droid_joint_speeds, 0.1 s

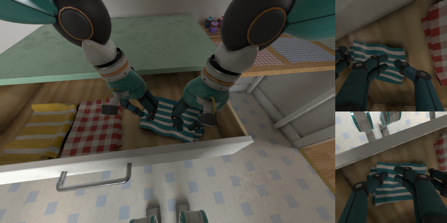R joints 62 47 -80 112 69 -64 4, 325 -74 759, -7 24 -97, 28 94 21, 12, tips 0 -15 146, 12 15 146, -12 14 147. L joints 80 39 -99 100 79 -50 -31, 379 43 754, -3 -20 -98, 35 91 -20, 12, tips 0 15 145, 12 -14 146, -12 -14 147. Torso joints 487. Base. Head -6 54. Camera 181 -7 1034, 58 -6 -81, -10 -100 0

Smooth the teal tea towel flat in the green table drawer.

[-0.04, -0.03, -0.02, -0.06, -0.04, 0.04, -0.02, 0.90, 0.000, 0.000, 0.000, 0.000, 0.000, 0.000, 0.000, 0.000, 0.000, -0.03, 0.00, 0.01, -0.02, 0.02, 0.02, -0.03, 0.90, 0.000, 0.000, 0.000, 0.000, 0.000, 0.000, 0.000, 0.000, 0.000, 0.000, 0.000, 0.000, 0.00, 0.00, 0.00]
